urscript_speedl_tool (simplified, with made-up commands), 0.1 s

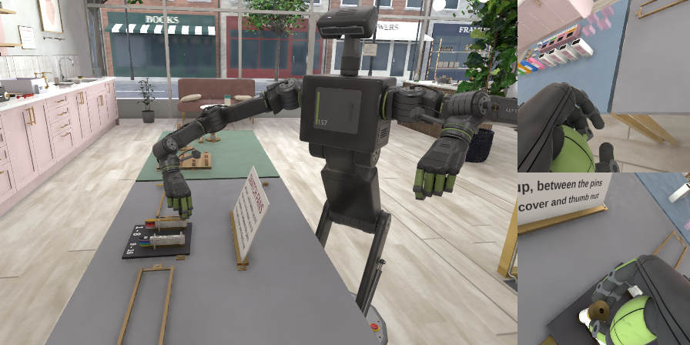R -237 499 1043, -1 100 0, 52 1 -85, 16, tips 14 31 124, 24 62 125, 6 62 124, -9 40 59, -21 40 54. L 371 294 707, 0 100 -1, 74 1 68, 8, tips 17 -30 107, 18 -64 108, 7 -43 74, -10 -40 66, -22 -39 60. Base. Camera 561, 1 32 95, 100 -2 0

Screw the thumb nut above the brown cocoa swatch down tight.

right: speedl(in_tool([-0.003, 0.001, 0.008, 0.04, 0.03, 1.46]), a=5)
right: rq_move(250)
right: set_thumb([-0.005, -0.050, 0.020])
right: set_index([0.003, 0.029, 0.010])
right: set_middle([0.009, 0.028, 0.002])
right: set_ring([0.001, 0.010, -0.007])
right: set_little([0.000, 0.000, 0.000])
left: speedl(in_tool([0.000, 0.000, 0.000, 0.00, 0.00, 0.00]), a=5)
left: rq_move(233)
left: set_thumb([0.000, 0.000, 0.000])
left: set_index([0.000, 0.000, 0.000])
left: set_middle([0.000, 0.000, 0.000])
left: set_ring([0.000, 0.000, 0.000])
left: set_little([0.000, 0.000, 0.000])
set_base([0.000, 0.000, 0.00])
